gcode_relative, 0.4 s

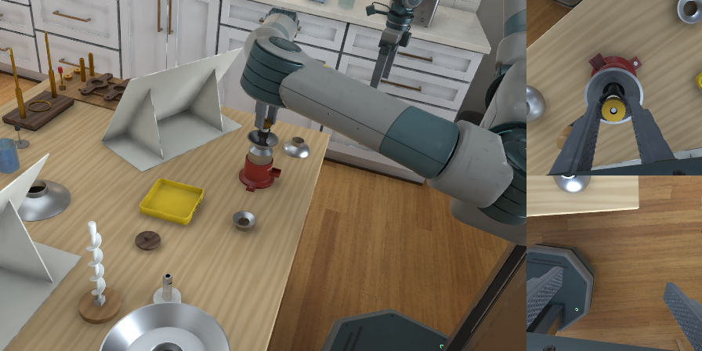R 419 -369 258, 0 0 -100, 0 -100 0, 128. L 624 -24 190, 0 0 -100, 28 96 0, 37. Base. Camera 218 970 791, 29 -76 -59, -88 -45 14

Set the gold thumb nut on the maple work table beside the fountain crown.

T2 G91 G1 X0.5 Y0.3 Z-0.1 A0.1 B0.0 C-0.1 S0.1
